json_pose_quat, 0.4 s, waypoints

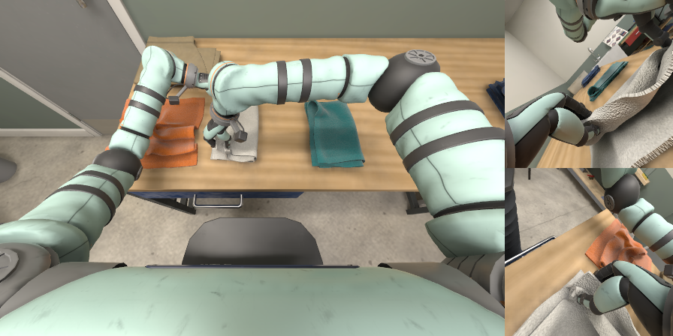R 400 79 852, 0 -29 -96, 0 96 -29, 3, tips 15 34 103, 18 50 105, 5 49 105. L 564 77 852, 0 -43 -90, 0 90 -43, 1, tips 15 -35 103, 19 -50 106, 6 -49 105. Base. Head 0 57. Camera 157 1 1285, 37 0 -93, 0 -100 0
{"right": {"position": [0.400, 0.079, 0.852], "rotation": [0.001, 0.000, 0.989, -0.148], "gripper": 0.003, "thumb": [0.015, 0.034, 0.103], "index": [0.018, 0.050, 0.105], "middle": [0.005, 0.049, 0.105]}, "left": {"position": [0.564, 0.077, 0.852], "rotation": [0.000, -0.002, 0.975, -0.222], "gripper": 0.001, "thumb": [0.015, -0.035, 0.103], "index": [0.019, -0.050, 0.106], "middle": [0.006, -0.049, 0.105]}, "base": [0.000, 0.000, 0.000], "head": [0.000, 1.000]}

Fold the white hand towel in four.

{"right": {"position": [0.399, 0.083, 0.847], "rotation": [-0.001, 0.000, 0.990, -0.140], "gripper": 0.000, "thumb": [0.018, 0.068, 0.082], "index": [0.016, 0.024, 0.091], "middle": [0.004, 0.037, 0.099]}, "left": {"position": [0.564, 0.082, 0.847], "rotation": [0.000, -0.002, 0.977, -0.214], "gripper": 0.000, "thumb": [0.019, -0.069, 0.081], "index": [0.015, -0.022, 0.091], "middle": [0.004, -0.036, 0.098]}, "head": [-0.002, 0.999]}
